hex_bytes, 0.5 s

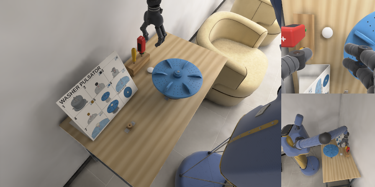R 68 673 842, 2 100 -3, 80 -3 -60, 58, tips 0 -41 177, 15 39 178, -15 39 178. Base. Camera 940, 0 82 57, 100 0 0

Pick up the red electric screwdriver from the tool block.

8D942A7C38367F680A9E0800800800800800800800800800800800800
